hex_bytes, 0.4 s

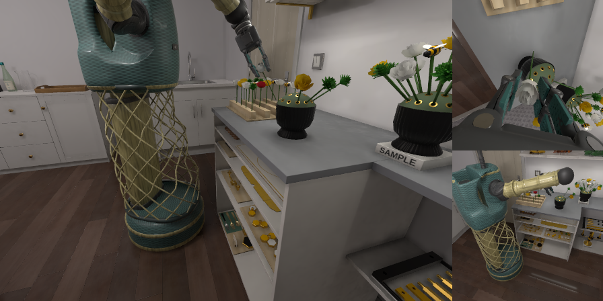R 136 29 839, 43 87 -23, 86 -48 -20, 33. Base. Camera 1146, 0 40 92, 100 1 0

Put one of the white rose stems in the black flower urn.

3B37817FD6DF911A80B63800800800
